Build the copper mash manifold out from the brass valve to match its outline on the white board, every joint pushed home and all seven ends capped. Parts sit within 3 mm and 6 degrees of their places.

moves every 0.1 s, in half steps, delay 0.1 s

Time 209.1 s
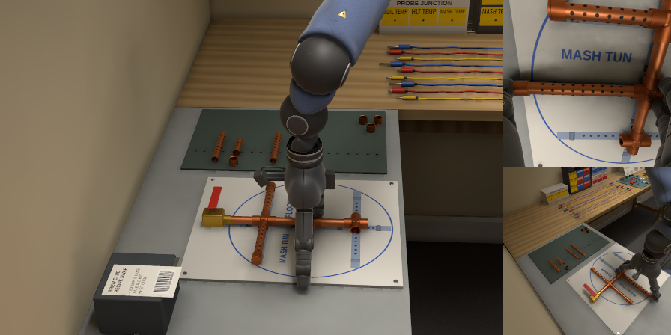C531 R515718550501600506511494599152t500402673i515595675m485595675e576571612

R501496503t500526509i500481507m500483506
R503498504t500529509i500479507m500480507
R503500504500498500500t500531509i500475508m500476508
Rt500528507i500473508m500474508
Ri500474507m500475507
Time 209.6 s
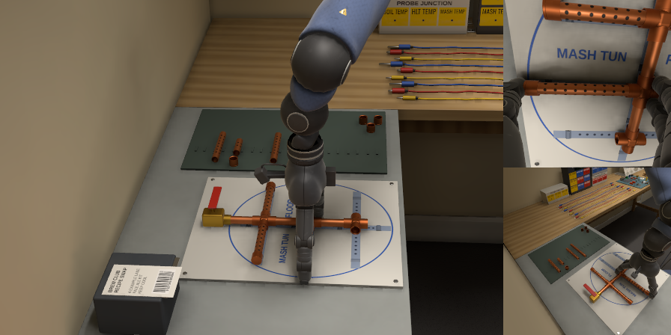C531 R515717551500600506511494599149t500416679i515588679m485588678e577570613

Rt500527505i500473506m500474506
R499504497500500500500
hold
Rm500475506
hold
R500504496500500500500
hold
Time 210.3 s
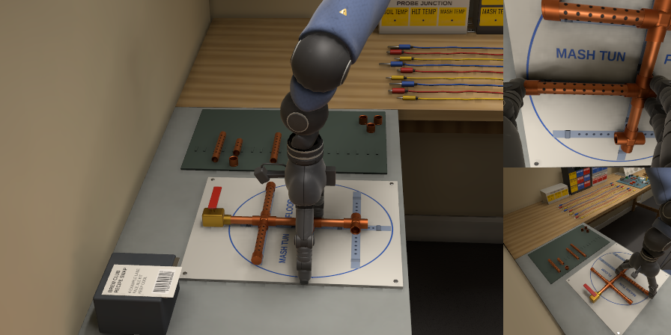C531 R515717551501600507511493599149t500416679i515587679m485587679e577570612

hold
Rt500525505i500475506m500476506
Rt500512503i500488503m500489503
Rt500499500i500501500m500501500
R500500496t500498500i500502500m500502500
R501496498t500497500i500502500m500502500
R501484498i500501500m500501500
R501470498
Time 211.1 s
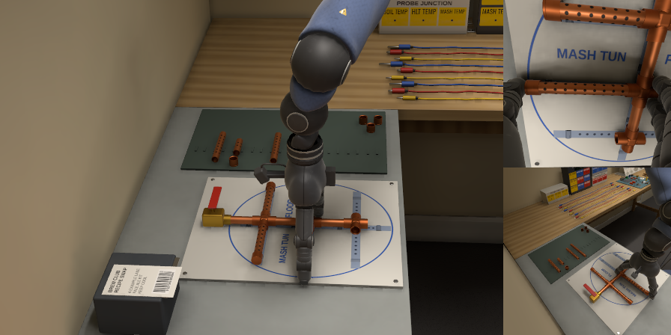C531 R515716551501600506511494599152t500412679i515590678m485590678e577570612

R500462496t500499500
R502464496t500497499m500501500e511478492
R499476497t500496498i500501499m500501499
R499490497t500496498
hold
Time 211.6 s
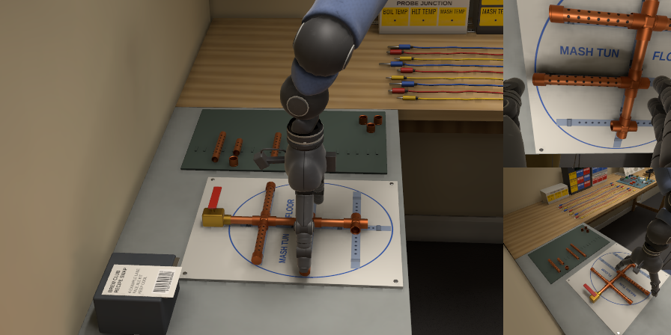C531 R515710551500600507511493599152t500408677i515591678m485591677e580565611

Rt500498499i500501500m500501500
Ri500501500
hold
R502490505t500509501i500489501m500489501
R500478516500504500500t500513501i500487501m500487501
R499470538500514500500t500512500i500488500m500488500
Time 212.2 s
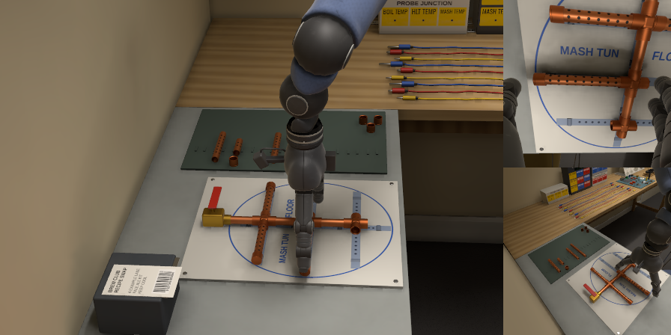C531 R515709552501600507511493599151t500412677i515586678m485586678e582564613

R499474564499530502500t500509499i500489499m500489499
R499482584499542502500t500507499i500489499m500489499
R500490591499548502500t500506500i500488500m500488500
R498494590499550502500t500506500i500487500m500488500
R499498589501550503500t500507500i500487500m500487500e537518553
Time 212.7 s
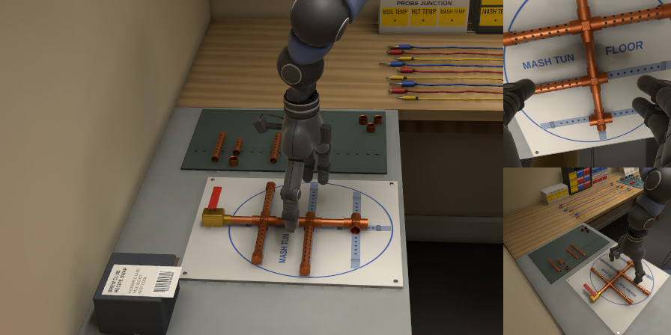C531 R514704573501600505547496588116t500427677i515565678m485565678e592566627

R499498589501548503500t500508500i500488500m500488500e537516548
R499498589501548503500t500509500i500487500m500487500e538520551
R501498590499550502500t500509500i500487500m500487500e536524550
R501498590499550502500t500509500i500488500m500488500e536524547
R499498589499550502500t500510500i500488500m500488500e535526544
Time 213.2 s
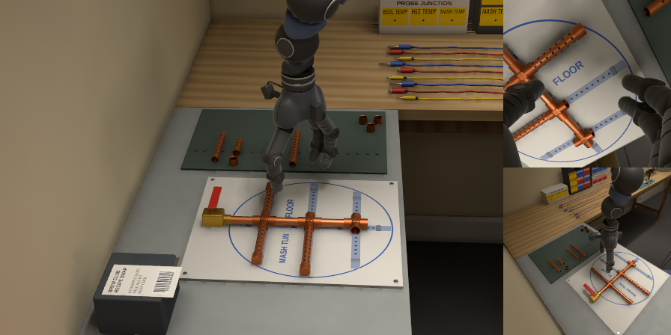C531 R514704597501600503580498559084t500440677i515546678m485546678e603571640

R498498590499550502500t500510500i500488500m500488500e532526541
R498500590499550502500t500510500i500488500m500488500
R499500589500550500500t500511500i500488500m500488500
R499502589500550500500t500512500i500488500m500488500
R499502589502548501500t500512500i500488500m500488500
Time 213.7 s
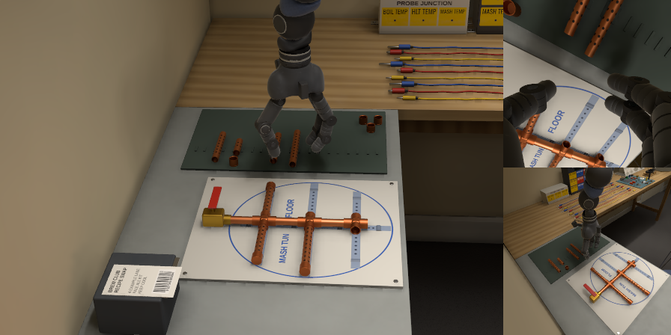C531 R513704619501600501598499522054t500454677i515530678m485531678e611577650

R500506587502544501500t500512500i500495500m500495500
R499510580500538500500t500513500i500495500m500495500e515526522
R500512562500528500500t500513500m500497500e509522516
R499516538502514501500i500499500m500499500e503520511
R501514519502506501500t500506498i500493499m500493499
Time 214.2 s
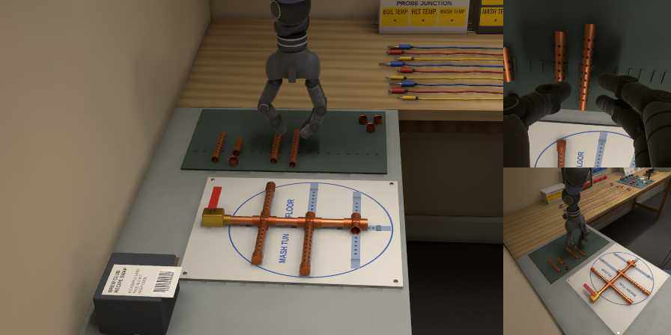C531 R513708640500600500599500488024t500475677i515521678m485521678e615583655

Rt500503500i500499500m500499500
Rt500506498i500496499m500496499
Rt500513496i500492497m500492497
Rt500501501i500502501m500502501
R499504497t500497502i500504501m500504501
